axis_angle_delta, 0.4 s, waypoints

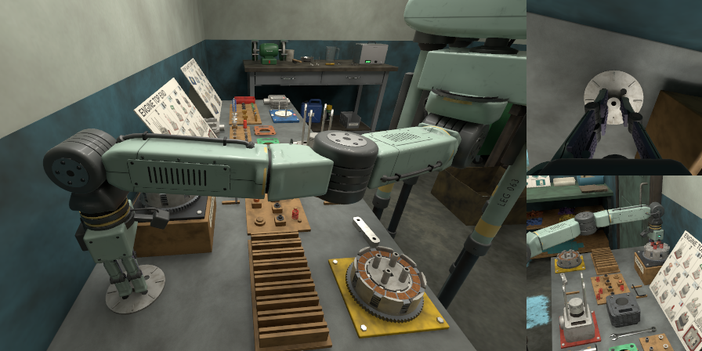R 877 -268 28, 0 -1 -100, -42 -91 1, 20. Base. Camera 903 116 431, -58 -64 -51, -75 67 1

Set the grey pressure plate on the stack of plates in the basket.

position: -1.2 0.9 4.6; gripper: 1.2
base: 0.0 0.0 0.0
